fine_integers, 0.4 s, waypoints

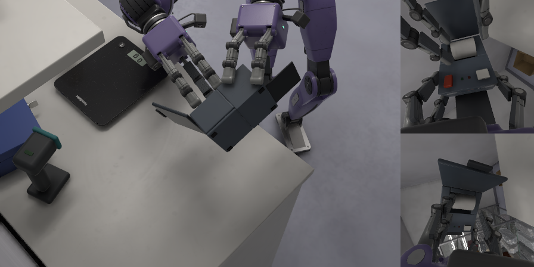R 513 -378 242, 88 43 -20, -35 30 -89, 66. L 550 -301 280, 89 -33 -30, -16 40 -90, 110. Camera 1099 -489 1033, -53 9 -84, 16 99 0
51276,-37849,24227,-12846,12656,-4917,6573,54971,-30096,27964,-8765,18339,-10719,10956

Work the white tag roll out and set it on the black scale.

52259,-37828,25599,-12783,12649,-4878,6970,55691,-29721,27761,-10814,19505,-11285,9697
